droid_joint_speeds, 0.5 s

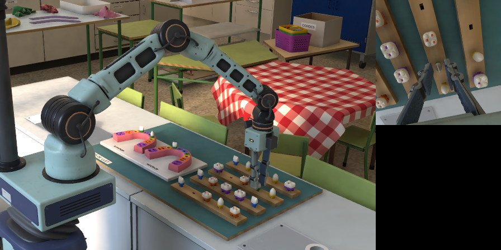R joints 3 56 -23 77 24 52 -120, 604 -168 63, 0 -1 -100, 100 -1 0, 26. Torso joints 331. Base. Camera -650 -1184 882, 63 68 -37, 74 -67 2

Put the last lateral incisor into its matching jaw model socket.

[0.00, 0.01, 0.00, -0.01, 0.00, 0.00, 0.00, 0.95, 0.000, 0.000, 0.000, 0.000]
